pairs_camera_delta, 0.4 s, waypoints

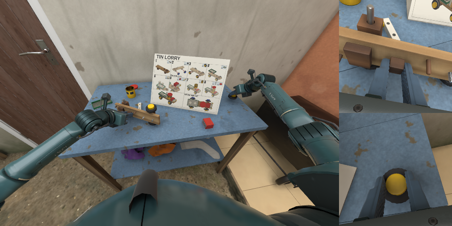R 418 -126 732, -11 11 99, 98 -12 12, 29. L -212 6 584, 30 -10 95, 93 25 -27, 19. Base. Head -9 43. Camera 468, 0 -73 -69

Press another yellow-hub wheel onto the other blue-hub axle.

R: position x=-47 y=-45 z=-149 rotation rx=-0.2 ry=-7.4 rz=-6.9 grip=-11 | L: position x=+0 y=+0 z=+0 rotation rx=-0.2 ry=+0.1 rz=-0.1 grip=-19
